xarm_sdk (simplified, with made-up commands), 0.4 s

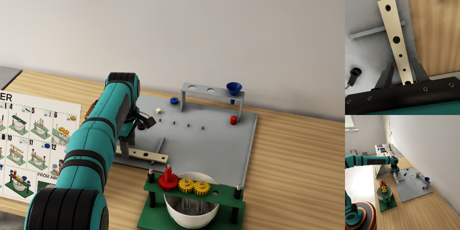R 645 168 902, 0 -1 -100, -100 -7 0, 44. Base. Camera -219 -282 1801, 74 26 -62, 33 -94 0
arm.set_servo_cartesian([644.9, 168.5, 901.8, -180.0, -0.3, -86.2])
arm.set_gripper_position(343)
base.move(0.0, 0.0, 0.0)

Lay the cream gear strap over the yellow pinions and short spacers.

arm.set_servo_cartesian([644.4, 168.2, 889.5, -180.0, -0.3, -86.2])
base.move(0.0, 0.2, 0.0)
